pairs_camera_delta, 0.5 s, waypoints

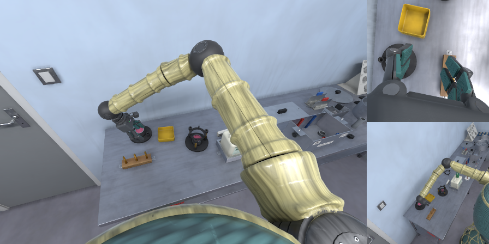R -251 61 883, 38 50 78, 9 82 -57, 72. Base. Head -20 46. Camera 844, 0 -70 -71

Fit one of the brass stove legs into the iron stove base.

position x=+19 y=+40 z=-29 rotation rx=-5.8 ry=-4.0 rz=+20.0 | base forward=+0 left=+0 turn_left=+0.0
